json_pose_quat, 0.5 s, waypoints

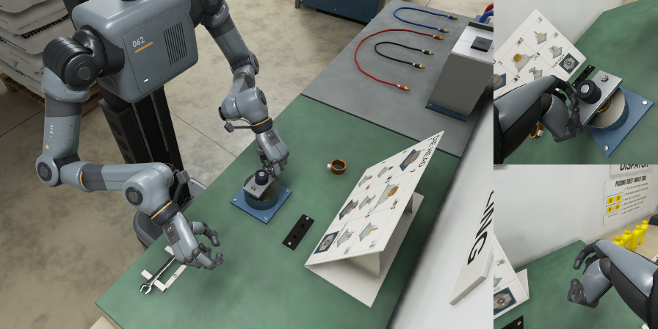R 571 -281 183, 50 50 -70, 71 -70 1, 9, tips 17 28 108, 26 64 109, 6 44 75, -13 40 66. L 476 49 92, 0 1 -100, -98 21 0, 3, tips 17 -33 107, 25 -62 108, 6 -44 71, -13 -41 62. Base. Camera 870 -519 918, -43 50 -76, 78 63 -3
{"right": {"position": [0.571, -0.281, 0.183], "rotation": [0.144, -0.851, -0.357, -0.357], "gripper": 0.009, "thumb": [0.017, 0.028, 0.108], "index": [0.026, 0.064, 0.109], "middle": [0.006, 0.044, 0.075], "ring": [-0.013, 0.040, 0.066]}, "left": {"position": [0.476, 0.049, 0.092], "rotation": [0.004, -0.627, 0.779, 0.005], "gripper": 0.003, "thumb": [0.017, -0.033, 0.107], "index": [0.025, -0.062, 0.108], "middle": [0.006, -0.044, 0.071], "ring": [-0.013, -0.041, 0.062]}, "base": [0.000, 0.000, 0.000]}

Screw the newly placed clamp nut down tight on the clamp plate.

{"right": {"position": [0.570, -0.283, 0.183], "rotation": [0.144, -0.851, -0.356, -0.357], "index": [0.025, 0.064, 0.109], "middle": [0.006, 0.044, 0.074]}, "left": {"position": [0.471, 0.048, 0.094], "rotation": [0.011, -0.924, 0.382, 0.001], "gripper": 0.000, "thumb": [0.018, -0.036, 0.106], "index": [0.025, -0.058, 0.108], "middle": [0.006, -0.044, 0.075], "ring": [-0.013, -0.041, 0.067]}, "base": [0.000, 0.000, -0.001]}
